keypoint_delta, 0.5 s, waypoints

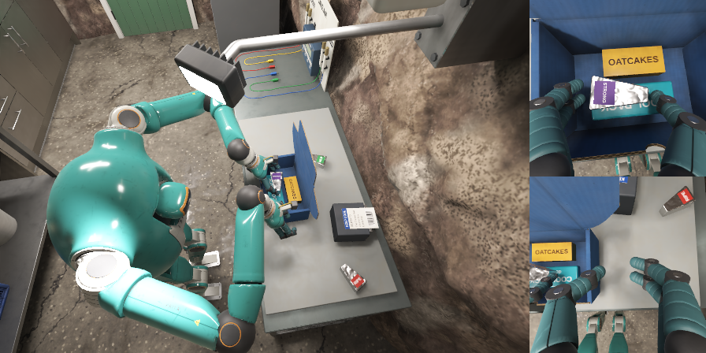R 48 846 329, 45 89 7, 16 -1 -99, 34, tips 0 -26 145, 12 25 146, -12 25 146. L 11 933 540, 52 85 1, 2 0 -100, 94, tips 0 57 145, 12 -55 147, -12 -55 147. Base. Camera 1005, -3 86 51, 100 3 0

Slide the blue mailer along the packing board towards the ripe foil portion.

R490532569538478501535478509t500500501i500500500m500500500 L506421549509496539502496476t500486500i500519500m500519500 B500500500
